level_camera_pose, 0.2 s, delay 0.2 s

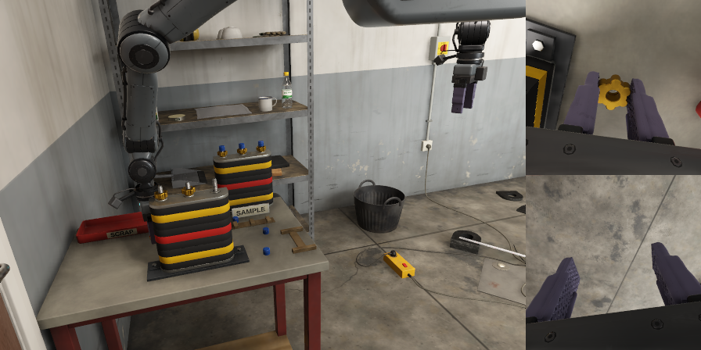R 580 225 1074, 0 100 0, 71 0 71, 76. L -336 515 906, 0 100 0, -39 0 92, 31. Base. Camera 573, -2 36 93, 100 5 0
R645556519500600500571500571076 L416629477500600500461500592031 B500500500

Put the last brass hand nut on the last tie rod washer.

R645556518500600500571500571076 L421602477500600500429500571000
